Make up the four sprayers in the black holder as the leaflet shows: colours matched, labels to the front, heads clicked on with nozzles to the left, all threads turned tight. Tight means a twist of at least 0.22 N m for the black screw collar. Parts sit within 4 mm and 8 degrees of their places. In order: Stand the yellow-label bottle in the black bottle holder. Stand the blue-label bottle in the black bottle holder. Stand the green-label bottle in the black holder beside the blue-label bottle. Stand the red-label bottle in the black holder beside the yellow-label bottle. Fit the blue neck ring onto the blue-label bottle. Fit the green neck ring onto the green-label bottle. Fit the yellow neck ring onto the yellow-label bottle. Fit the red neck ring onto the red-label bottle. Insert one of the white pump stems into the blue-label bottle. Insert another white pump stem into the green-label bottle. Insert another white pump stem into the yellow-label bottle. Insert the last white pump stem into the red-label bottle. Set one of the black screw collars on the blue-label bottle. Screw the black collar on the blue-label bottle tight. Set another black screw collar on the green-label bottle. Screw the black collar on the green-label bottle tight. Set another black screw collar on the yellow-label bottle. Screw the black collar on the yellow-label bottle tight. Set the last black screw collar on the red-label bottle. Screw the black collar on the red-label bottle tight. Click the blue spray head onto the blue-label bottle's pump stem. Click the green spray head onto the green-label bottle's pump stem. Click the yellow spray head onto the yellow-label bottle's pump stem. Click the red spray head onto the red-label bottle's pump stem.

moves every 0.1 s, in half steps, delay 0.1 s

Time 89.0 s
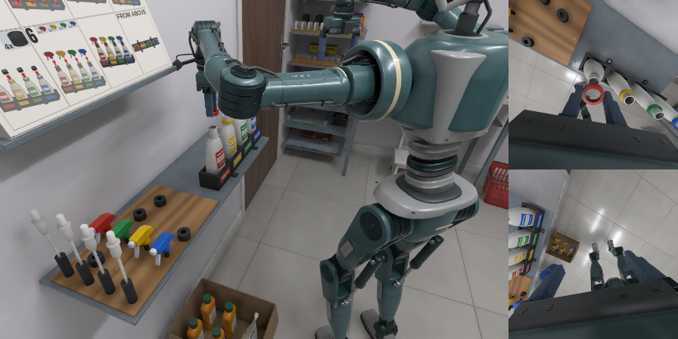C534 R572563520500600499594501533110e646521527 L469589460500600500510500600037e494547391

L497548501
L500540500
L500528500
hold
L500504500
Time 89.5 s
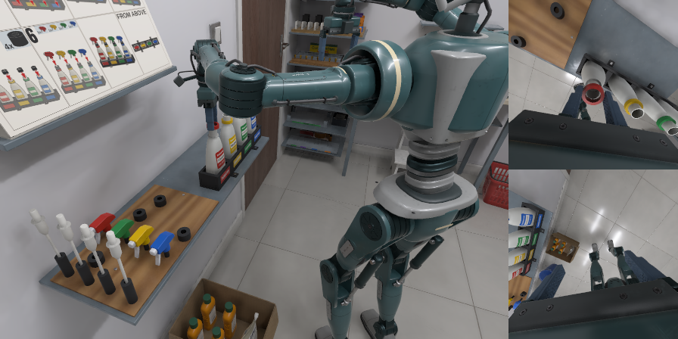C534 R572563520500600499594501533110e646521527 L469600460500600500510500600037e495546390

hold
hold
L500514500
L498528499
L498530499
L500522500
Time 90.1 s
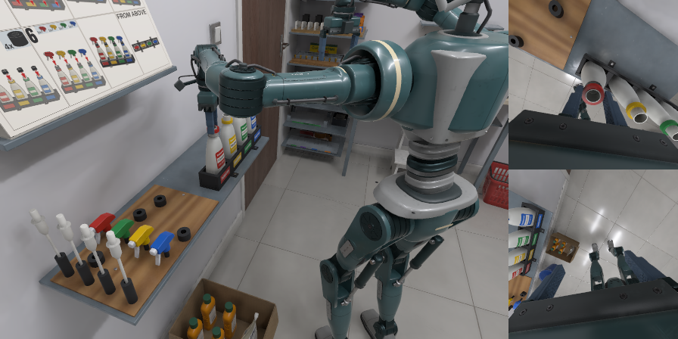C534 R572563520500600499594501533110e646521527 L469603460500600500509500600037e495546390

hold
hold
L500500500
hold
L500500500500500500517
hold
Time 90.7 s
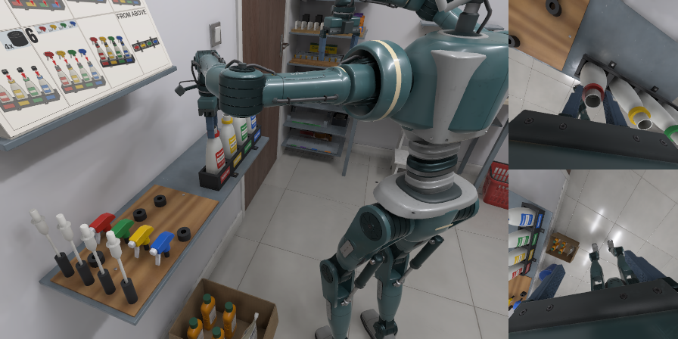C534 R572563520500600499594501533110e646521527 L469606460500600500509500600037e495546390

hold
hold
hold
hold
L500486500
L500468500500500500480
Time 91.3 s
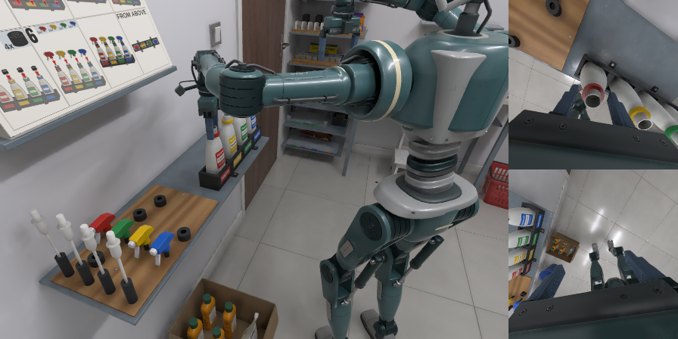C534 R572563520500600499594501533110e646521527 L469606460500600500509500600054e495546390

L500454500
L501450498
L498454499
L498464499e497510501
L500482500
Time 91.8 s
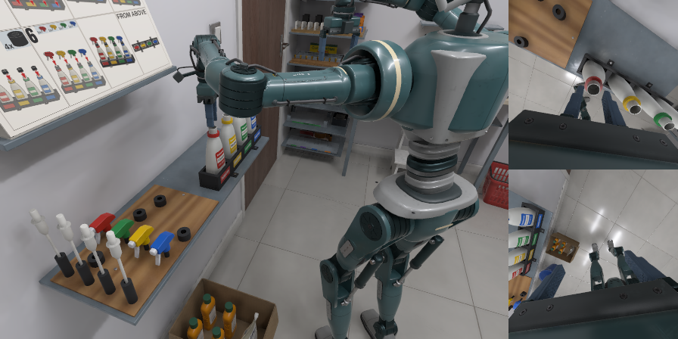C534 R572563520500600499594501533110e646521527 L469595460500600500509500600034e495546390

hold
hold
hold
B500500501
B496497510
B489491525
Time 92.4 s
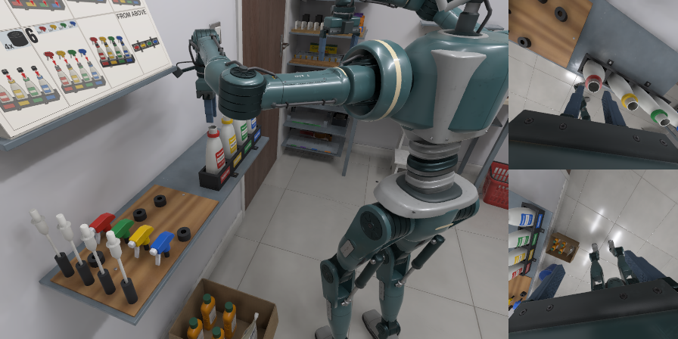C534 R571563520500600499594501533110e646521527 L468593460500600500509500600034e494547390

L501498498 B482484543
B476479557
B473476566
B473476568
B475478563
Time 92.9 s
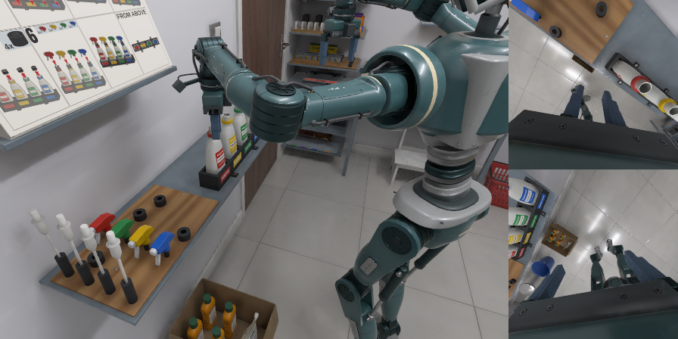C534 R569563505500600499588500548110e641521524 L477593429500600500493500600034e513547365

B479481552
B485486537
B492493519
hold
hold
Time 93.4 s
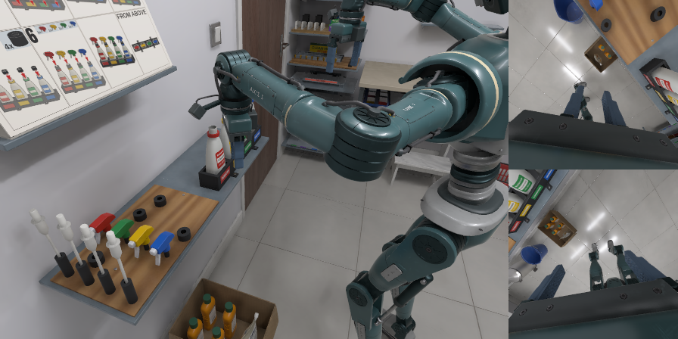C534 R569563489500600500579501562110e637521520 L491592399500600500477500597034e538547341

hold
hold
hold
hold
hold
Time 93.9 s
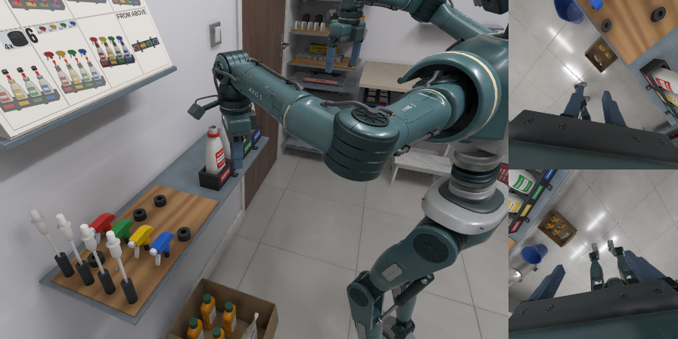C534 R569563490500600499579501562110e637521520 L490592400500600500477500597034e537547342

L484500482499502506500
L467502462497506512500
L449502440495508520500
L435504427494512526500
L428502419496514531500
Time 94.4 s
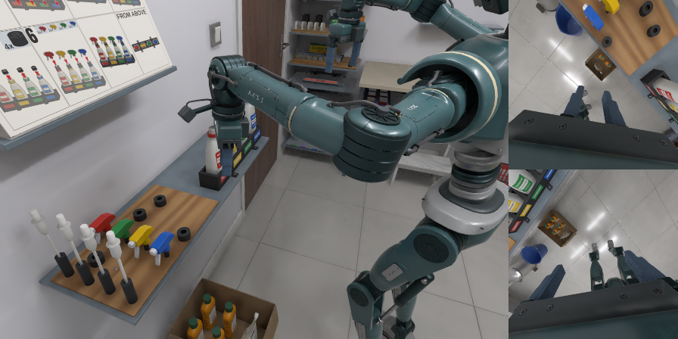C534 R569563490500600499579501562110e637521520 L482593391490599498481500598034e540546339

L427502421495514533500
L429500422495514533500
L430502424497514534500e531498477
L430502424499514535500
L431502427499514535500
